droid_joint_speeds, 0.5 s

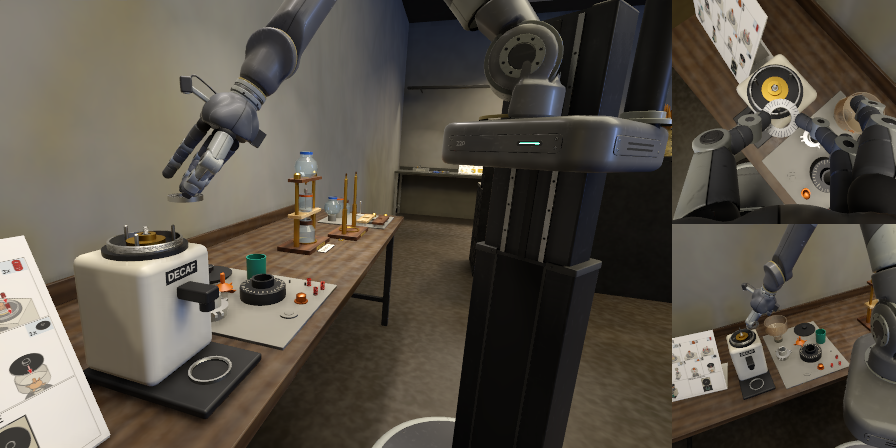R joints 61 33 33 121 -12 1 69, 594 -264 322, 55 -6 -83, -8 -100 1, 32, tips 0 -30 175, 30 95 176, 0 26 178, -30 95 176. Torso joints 915. Base. Camera 712 381 388, -54 -81 -21, -84 55 3

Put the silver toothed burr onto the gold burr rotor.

[-0.05, 0.39, 0.10, -0.40, -0.21, 0.22, -0.32, 0.89, 0.000, 0.000, 0.000, 0.000, 0.000, 0.000, 0.000, 0.000, 0.000, 0.000, 0.000, 0.000, 0.000, 0.000, 0.000, 0.000]
